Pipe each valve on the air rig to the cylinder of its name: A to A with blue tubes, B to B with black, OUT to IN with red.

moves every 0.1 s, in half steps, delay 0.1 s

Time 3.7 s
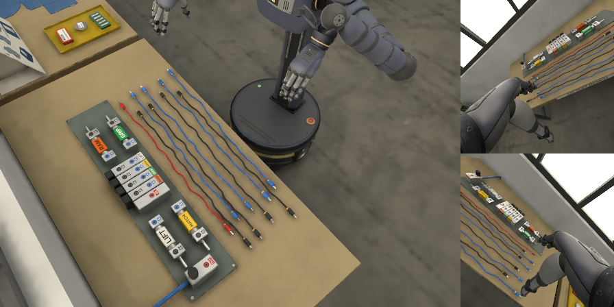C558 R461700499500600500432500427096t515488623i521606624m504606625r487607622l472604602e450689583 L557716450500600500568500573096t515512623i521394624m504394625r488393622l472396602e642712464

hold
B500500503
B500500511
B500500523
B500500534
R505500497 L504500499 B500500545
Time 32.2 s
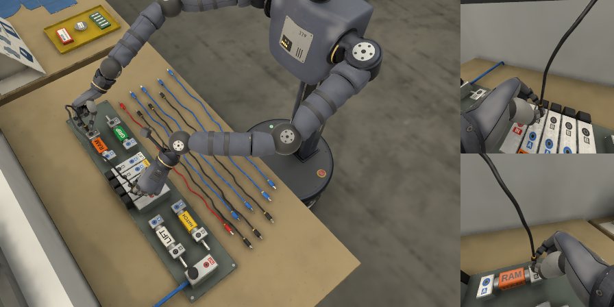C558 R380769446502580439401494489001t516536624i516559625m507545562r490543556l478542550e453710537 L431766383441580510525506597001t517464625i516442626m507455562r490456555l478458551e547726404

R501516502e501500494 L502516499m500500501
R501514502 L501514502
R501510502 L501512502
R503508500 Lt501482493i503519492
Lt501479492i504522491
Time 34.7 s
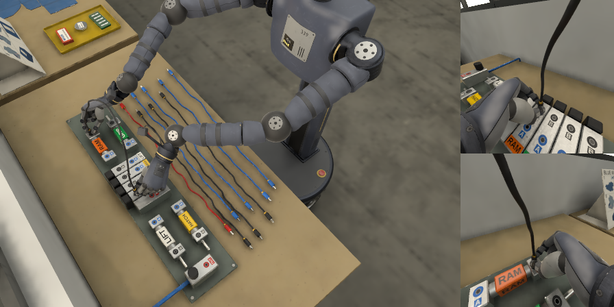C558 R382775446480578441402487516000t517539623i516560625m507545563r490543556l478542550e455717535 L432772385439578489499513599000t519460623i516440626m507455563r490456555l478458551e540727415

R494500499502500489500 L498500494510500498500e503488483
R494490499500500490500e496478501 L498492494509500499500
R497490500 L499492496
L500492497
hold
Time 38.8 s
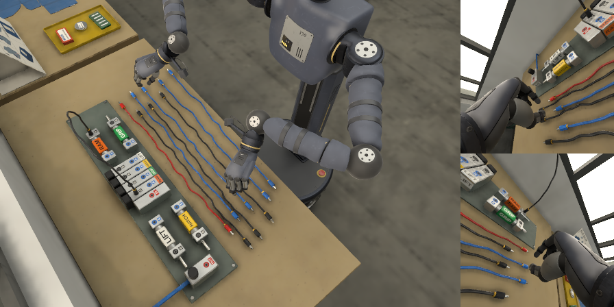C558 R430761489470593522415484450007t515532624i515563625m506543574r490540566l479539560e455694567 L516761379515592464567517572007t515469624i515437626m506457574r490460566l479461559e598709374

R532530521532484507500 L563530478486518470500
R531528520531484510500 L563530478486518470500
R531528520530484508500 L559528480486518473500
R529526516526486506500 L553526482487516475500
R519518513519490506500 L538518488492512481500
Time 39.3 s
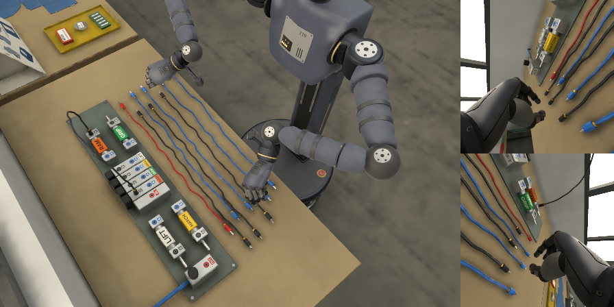C558 R438768495458581542424494435007t515532624i515563625m506543574r490540566l479539560e454695561 L533768372530581449581506558007t515469624i515437626m506457574r490460566l479461559e608708374

R513512508512494504500 L524512493495506489500
R505506504 L510506498497502495500
hold
R500500500500500500500
R501500502 L500498500
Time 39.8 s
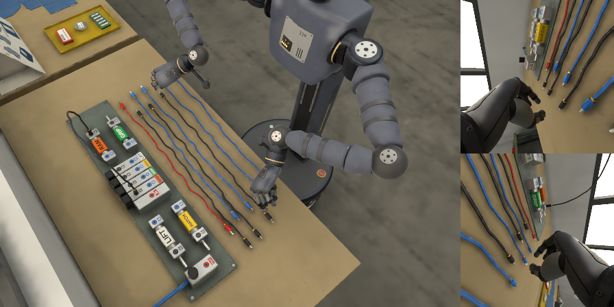C558 R440770497455576546427498432007t515532624i515563625m506543574r490540566l479539560e453696559 L538770371534576445584502555007t515469624i515437626m506457574r490460566l479461559e610708374

hold
hold
R500512500505500504500 L500512500495500496500
R502526499511500509500e493508459 L498526501489500491500
R503542498519502516500 L498542501480498485500
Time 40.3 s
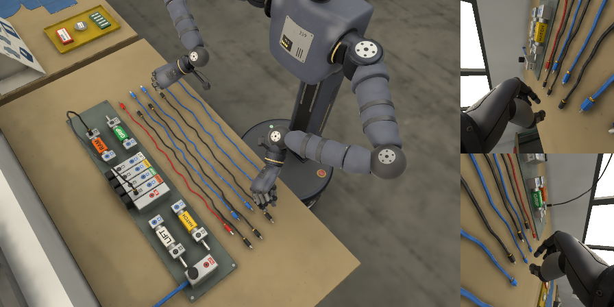C558 R440773497453573549427498432007t515532624i515563625m506543574r490540566l479539560e453697555 L538772371536573442584502555007t515469624i515437626m506457574r490460566l479461559e607710374

R503550498522502521500 L498552501476498483500e437532508
R504554499517500517500 L500554503479500488500e448532510
R503548500510500510500 L500548503487500492500e465530510
R503538500 L500538503e480522507
R503530500501500502500 L501530502
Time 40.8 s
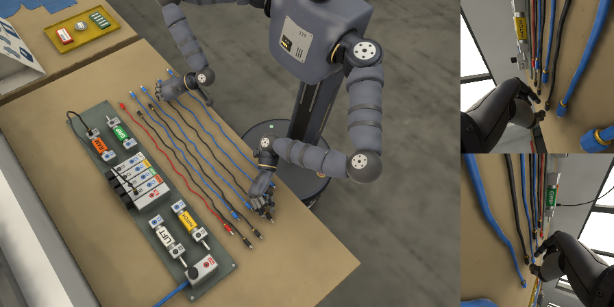C558 R440785497445560558427498432007t515532624i515563625m506543574r490540566l479539560e452706541 L538785371543560433583501555007t515469624i515437626m506457574r490460566l479461559e596717376

R500522500 L500520500
R500514500e502518506 L500512500
L500506500
hold
Rt501499501 L500502500500500500500t501500501i500501499
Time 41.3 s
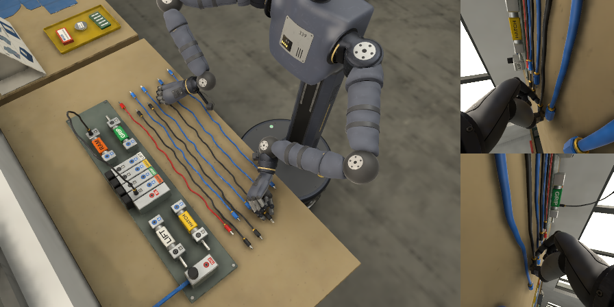C558 R440788497445560558427498432007t514532624i515563625m506543574r490540566l479539560e453709541 L538788371543560433583502555007t514469624i515437626m506457574r490460566l479461559e596719377

hold
Rt501502501i500496500 Lt501498501i501506500
Rt501505500 Lt501495500i500504500
Ri500495500 Lt501494500i501505500
Rt501506500i501494500 Lt501494500i501508500
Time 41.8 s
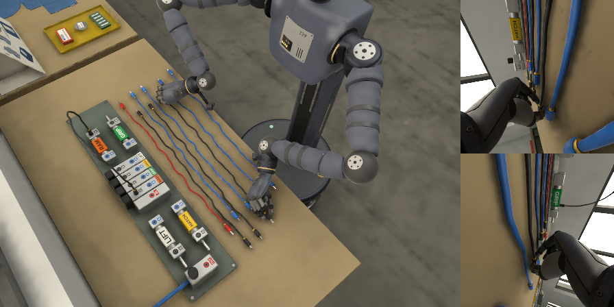C558 R440788497444560558427498432003t514535625i515561626m506543574r490540566l479539560e453709541 L538787371543560433583502555003t514466625i515440626m506457574r490460566l479461559e595719377

Rt501501500i501493500 Lt501498499i501504499
Rt501506498i501493498 Lt501493498i501508497m500500499r500500499
Rt502512496i502488495m500500497r500500498l500501498 Lt502486495i502513494m500500497r500500497l500500498
Rt502517494i503484493r500500497l501500497 Lt502483494i503517493
Rm500500497l501500497 L503502500m500500497r500500497l501500497
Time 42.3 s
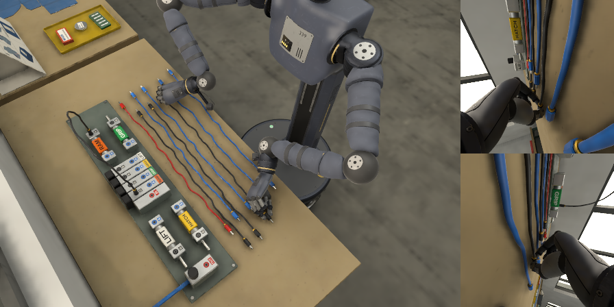C558 R440788497444560558427497432000t514537624i516559626m507544572r490540564l479539558e453709541 L537787371543560432583502555000t514464624i516441626m506456572r490460564l479461558e595719377

R501496502i503483494m500500497r500500497l501501497 L503496500i503518494m500500497r500500497
R501490502m500500497r500500497l501500497 L503492500m500500497l501499498
Rt502513496i502485495m500500497l500500498 L500490500t502487496i503515495m500500497r500500497l500500498
Rt501509497i501490497m500500497r500500497l500500498 Lt502491497i502510496m500500497l500500498
Rt501507498i501492498m500500497l500501498 Lt501492498i501508497m500500497r500500497l500500498
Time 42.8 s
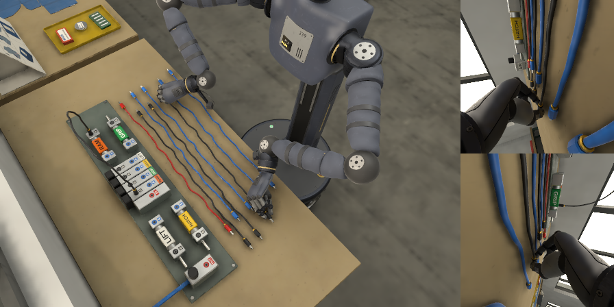C558 R441786498445560558427498432000t514536624i516559626m507544568r491540560l479539554e453708542 L538786371543560433583502555000t515464624i517442626m506456568r490460560l479461554e596718376

Rm500500497 Lm500500497r500499498l500499498
R499496498t502510497i502490497r499501499l500501499 L500498500t501490497i501510497
R500478500495500496500t502514496i502486495m500501498 L500480500505500504500t502486495i503514495m500499498l500499499
R500460500491500491500t502514495i503485494m500501498r500501499l500501499 L502460499510500508500t502485495m500499498r499499499l500499499
R502444496487504482500t502515495r500501499l500501499 L500444500520496508500i502515495
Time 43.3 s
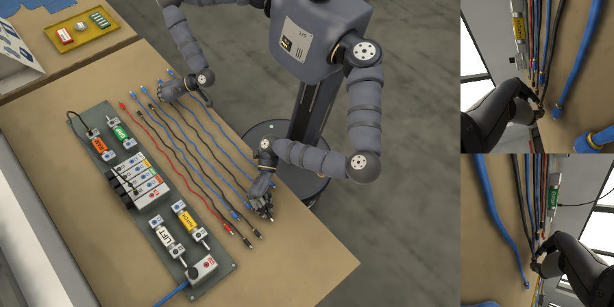C558 R440782497447563556427498432001t514536624i516559626m507545564r490541558l479541552e452705545 L538782371542564435583502555001t515464624i517442626m506455564r490459558l479459552e599716375

R505438489488508472500e501452546 L500438500529492506500r499499499l500499499e536454489
R506440484489510466500e500454539 L497440500535490505500
R506448481489512464500m500500499r500501499l500500499e503462532 L494448499538488502500e519472499
R509454481489512464500e504470527 L494454499537488501500r500499499e527472496
R509458481490512465500 L497458500537488501500
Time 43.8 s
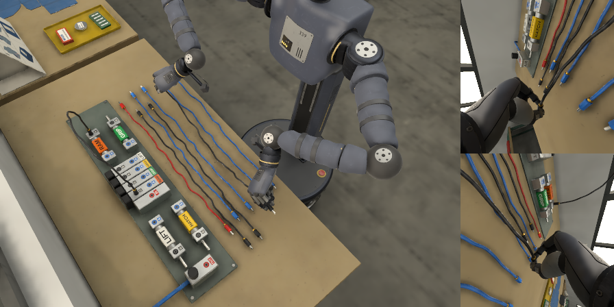C558 R443769493473581552422514438001t514536624i517559626m507545563r490542557l478542551e453695555 L537769372544581461578487561001t514464624i516442626m506455563r490458557l478458551e607706374

R506458481490512465500r499501499 L497458500537488501500t502484495i503516494
R506460481491512463500 L497460500539488500500t502486495i503515494m500500499
R507460478491512463500 L496460498537488501500
R507462478492514464500 L493462497537488501500
R507462475489514466500 L492464499537486504500
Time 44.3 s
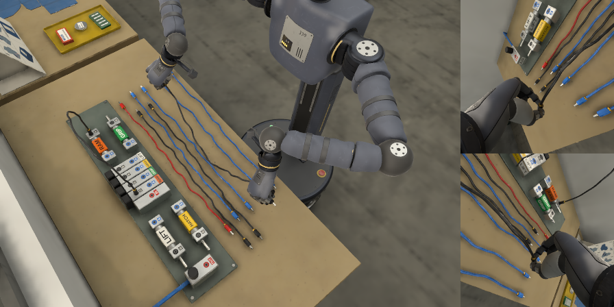C558 R446758487507589546424534445001t514536624i517559626m507545563r490543556l478542551e453691558 L536758373546589496571466561001t514464624i517442626m506455562r490457556l478458551e611701373

R506462471487514468500 L489462495537486504500
R506462467486516466500 L488460494536484506500
R505464462484518467500 L484462494533484509500
R503464456480518472500 L479464491532482511500
R503464452478520476500e499492488 L475464488529480514500
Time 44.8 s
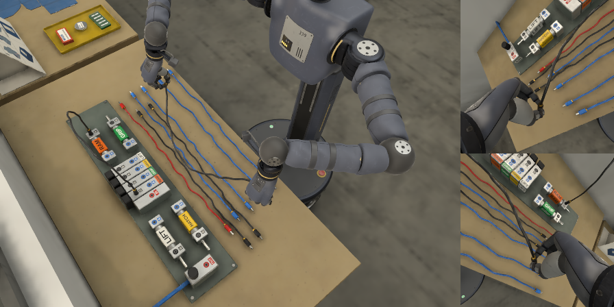C558 R449748477539587530428549450001t514536624i517559626m507545563r489543556l478542551e453690556 L532748372538587531566451558001t515464624i517442626m506455562r490457556l478458551e610700373

R501464446478524479500 L471464486526478516500
R499466440476526483500 L465466485522476521500e494496499
R497470433475526488500 L460470482519474523500e497494500
R495474430474528494500 L455474478514474524500
R491478425473528500500t503515495i501486495 L449478477508474526500
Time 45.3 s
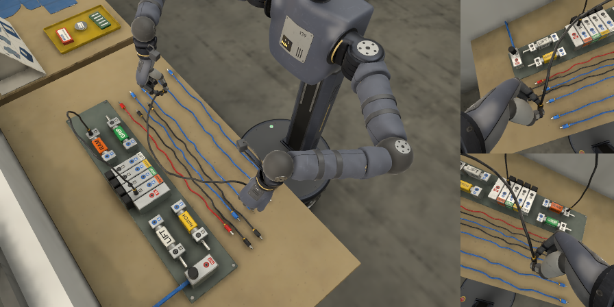C558 R449739459554584499424548457001t514536624i517559626m507545563r489543556l478542551e453689551 L521739369512584553562451562001t515464624i517442626m506455562r490457556l478458551e609699373

R485482423472528502500 L444484473504474527500
R475486420475530506500t504517494i502484494 L437490466501474526500
R464492418475530510500t503517494 L430496459498474526500t503484495i502516494
R453502416478528513500t503520493i503481493 L421504453494474526500
R443508415478526518500t503522491i504479491e502504444 L414514448490474524500t503481494i502519493e456512504
